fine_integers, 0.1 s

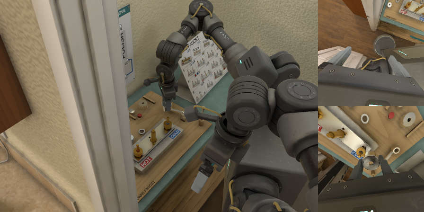R 405 -340 167, 0 -1 -100, 47 -89 1, 45. L 195 243 554, 21 2 -98, -36 -93 -10, 110. Base. Camera 217 658 1129, 16 -70 -69, -98 -21 0
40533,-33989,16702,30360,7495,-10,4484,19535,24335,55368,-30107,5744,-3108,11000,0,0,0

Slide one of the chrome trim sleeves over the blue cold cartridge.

39237,-30658,15261,30373,7711,-43,3613,19575,24352,55353,-30114,5744,-3114,11000,1,0,3
